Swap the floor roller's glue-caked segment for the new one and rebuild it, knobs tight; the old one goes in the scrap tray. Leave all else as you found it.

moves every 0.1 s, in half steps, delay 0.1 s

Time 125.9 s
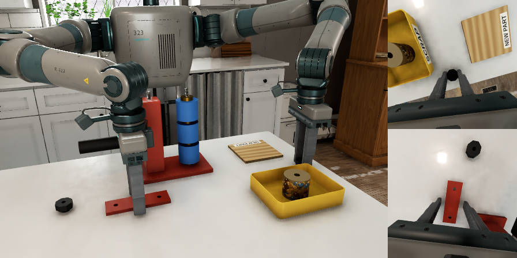C521 R466597391500600500470500596070e392519433 L571597429500600500486500599032e605496500

hold
hold
hold
R498498504500500500460
R498498504500500500460
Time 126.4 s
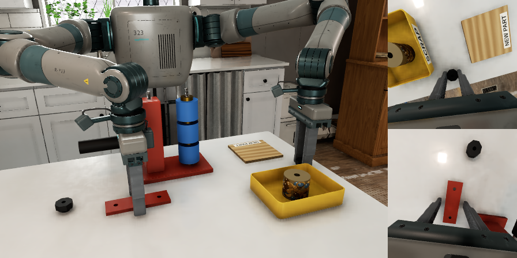C521 R466597391500600500471500596065e393519433 L571597429500600500486500599032e605496500

R498498504500500500460
R498498501500500500490
R498498501500500500490
R498498501500500500490
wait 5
R498470501e504480499
R500440503
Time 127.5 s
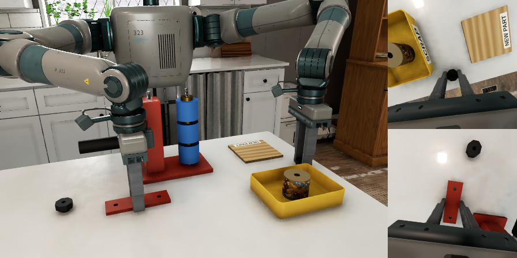C521 R466597391500600500471500596044e393519433 L571597429500600500486500599032e605496500

R501398504
R499370508
R500354510e505428503
R500352513e509422505
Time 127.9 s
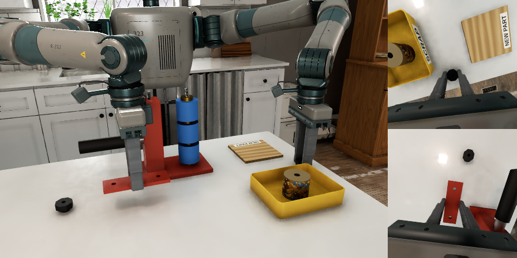C521 R467581391500600500471500596044e392511433 L571597429500600500486500599032e605496501

R503352513e512420508
R502354516e516422510
R505352519e518424513
R508356527e520428515
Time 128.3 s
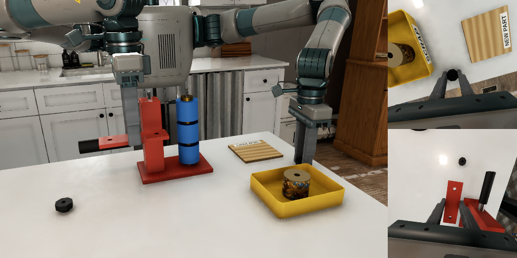C521 R467557393500600500471500596044e392497434 L571597429500600500486500599032e605496500

R518374552e520434515
R528400580e514444514
R539438610e512460511
R546468625e513474507
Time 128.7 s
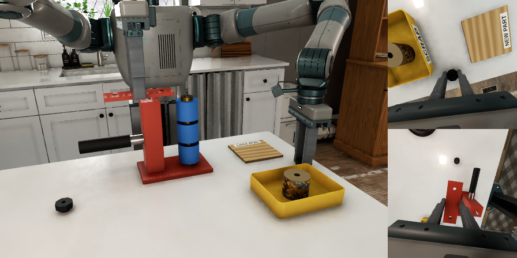C521 R471537402500600500471500596044e394485437 L571597429500600500486500599032e605496500

R549490632e519482505
R548502631
R538512605
R526520574
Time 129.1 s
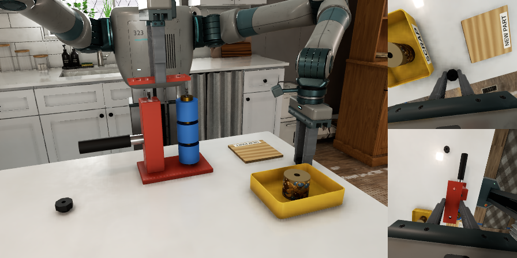C521 R480535423500600499470501596044e397481438 L571597429500600500486500599032e605496500

R512524541
R502522519
R498512507
hold
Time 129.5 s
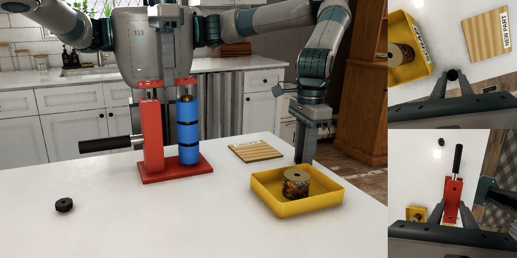C521 R483539430500600500471500596044e399482438 L571597429500600500486500599032e605496500

hold
hold
R498498501
hold
hold
